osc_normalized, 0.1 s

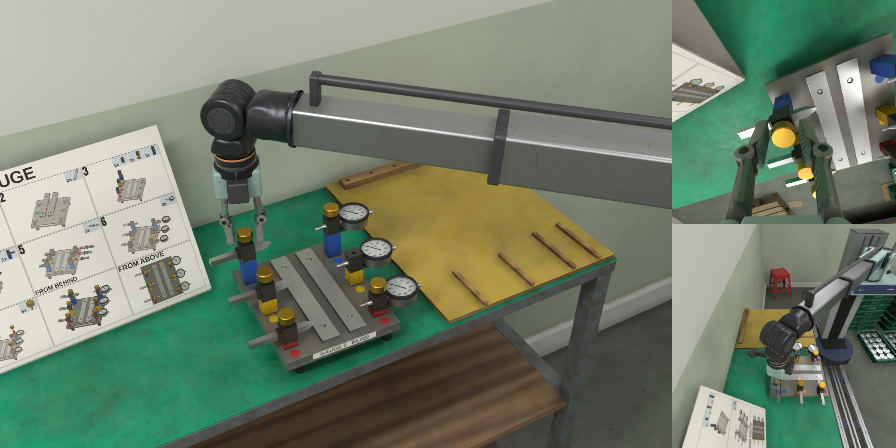R 794 -644 145, 0 0 -100, -93 36 0, 33. Base. Camera 1103 341 926, -35 -72 -60, -89 45 -3

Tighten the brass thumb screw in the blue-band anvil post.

[0.000, 0.000, 0.000, 0.001, 0.001, 0.356, 0.30, 0.000, 0.000, 0.000]
